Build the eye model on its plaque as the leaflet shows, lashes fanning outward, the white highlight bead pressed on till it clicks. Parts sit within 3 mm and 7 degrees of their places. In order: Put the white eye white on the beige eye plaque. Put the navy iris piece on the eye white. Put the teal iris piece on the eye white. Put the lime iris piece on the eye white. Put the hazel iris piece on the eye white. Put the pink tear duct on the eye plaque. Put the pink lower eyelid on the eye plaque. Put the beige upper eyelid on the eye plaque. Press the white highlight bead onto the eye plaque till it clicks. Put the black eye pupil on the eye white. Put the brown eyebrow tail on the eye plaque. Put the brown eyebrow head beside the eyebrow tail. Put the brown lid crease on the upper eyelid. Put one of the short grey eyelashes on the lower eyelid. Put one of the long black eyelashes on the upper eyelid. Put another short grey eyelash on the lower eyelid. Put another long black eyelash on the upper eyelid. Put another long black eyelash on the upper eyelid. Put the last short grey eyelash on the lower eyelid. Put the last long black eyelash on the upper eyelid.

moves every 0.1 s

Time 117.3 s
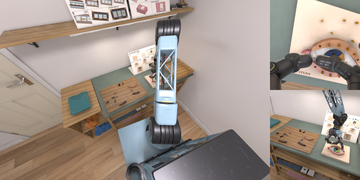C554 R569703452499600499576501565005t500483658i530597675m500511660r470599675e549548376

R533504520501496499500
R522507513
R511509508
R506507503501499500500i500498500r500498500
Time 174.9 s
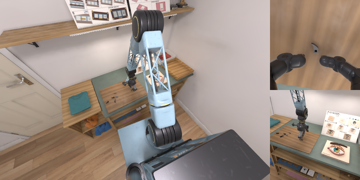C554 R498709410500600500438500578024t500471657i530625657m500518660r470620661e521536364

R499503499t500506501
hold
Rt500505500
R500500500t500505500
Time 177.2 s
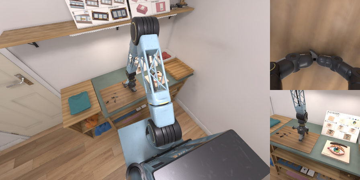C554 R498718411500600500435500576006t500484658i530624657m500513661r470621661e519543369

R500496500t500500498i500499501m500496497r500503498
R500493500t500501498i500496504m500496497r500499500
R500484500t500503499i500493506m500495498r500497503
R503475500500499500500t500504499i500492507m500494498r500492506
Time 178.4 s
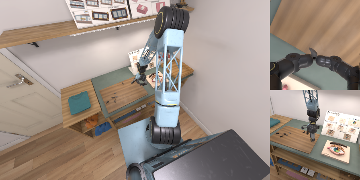C554 R528703422500600500411500545005t500484658i530604673m500512660r470601674e550535366

R563500522500477500500
R563500522500477500500
R564500523501477500500
R563500523501477500500
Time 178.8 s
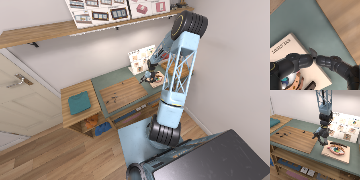C554 R553703431500600500401500514005t500484658i530605672m500512660r470600675e571540366

R561500521501477500500
R557501520500479500500
R546502517500483500500
R535503513501487500500
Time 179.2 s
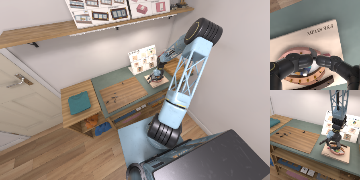C554 R576703439499600499401499485005t500484658i530605672m500512660r470599675e590547365

R521505508501492499500
R511506504501496499500
R502505501
hold
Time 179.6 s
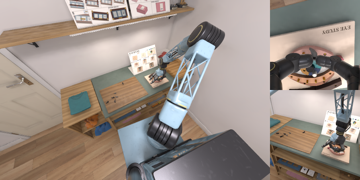C554 R582706441500600500403500477005t500484658i530605672m500512660r470599675e594550365

R499500500
hold
hold
hold
hold
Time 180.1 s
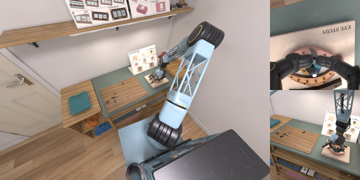C554 R582706441500600500403500477005t500484658i530605672m500512660r470599675e593550365

R500500500499500499500
R500501501
R500502501499500498500
R501504500
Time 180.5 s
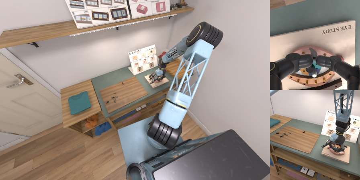C554 R582706441502600499403501477005t500484658i530605672m500512660r470599675e592550366

R500504500
R500504500
R500504500
R499505500
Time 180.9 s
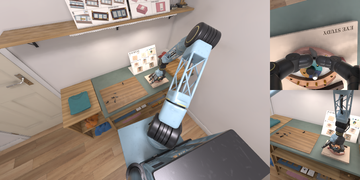C554 R582708441502600499403502477005t500484658i530605672m500512660r470599675e592551367

R499505500
R500505500
hold
hold
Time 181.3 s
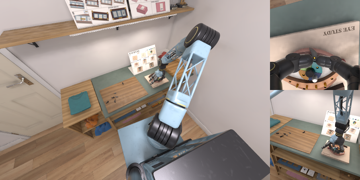C554 R582710441502600499403502477005t500484658i530605672m500512660r470599675e592552368

hold
Rt500503498i500501499m500496498
Rt500500499i500501500m500499500
Rt500499500m500501500
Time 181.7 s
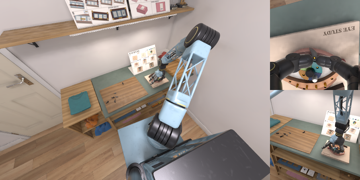C554 R582710441502600499403502477005t500484658i530603673m500512660r470599675e592552368

Ri500502499
Rt500498500m500502500
Rt500497500i500506496m500504500r500507496
Rt500496500i500511492m500506500r500514491
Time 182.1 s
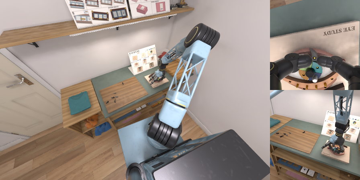C554 R582710441502600499403502477010t500482658i530608670m500515660r470603673e592552368

Rr500514491
Ri500509493r500512492
Rt500498500m500501500
R499498500
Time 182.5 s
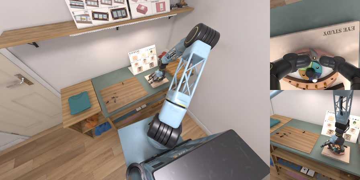C554 R582710441502600499403502477016t500480657i530619662m500518660r470618663e592552368

R499495500
R495491498i500502499r500501499
R489490494500501500500t500500501i500503497r500504496
R477492489500503500500i500504497r500506495
